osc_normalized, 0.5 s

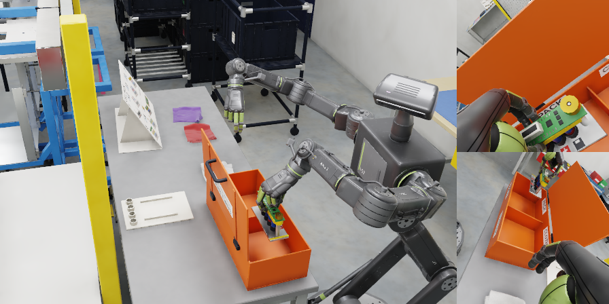R 453 -426 250, 0 -1 -100, 24 97 -1, 62, tips 15 9 125, 24 85 125, 6 85 125, -10 40 66, -21 39 60. L 467 59 237, -1 -1 -100, -100 -8 1, 26, tips 15 -29 124, 23 -70 126, 5 -70 125, -10 -43 56, -22 -42 51. Base. Camera 922 1227 1257, -21 -81 -55, -97 23 3

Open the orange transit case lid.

[0.000, 0.000, 0.000, 0.000, 0.000, 0.000, -0.29, 0.000, 0.000, 0.000, 0.000, 0.000, 0.000, 0.000, 0.000, 0.000, 0.000, 0.000, 0.000, 0.000, 0.000, 0.000, 0.019, -0.005, -0.107, 0.001, 0.002, 0.014, 0.77, 0.000, 0.000, 0.000, 0.000, 0.000, 0.000, 0.000, 0.000, 0.000, 0.000, 0.000, 0.000, 0.000, 0.000, 0.000, 0.000, 0.000, 0.000]
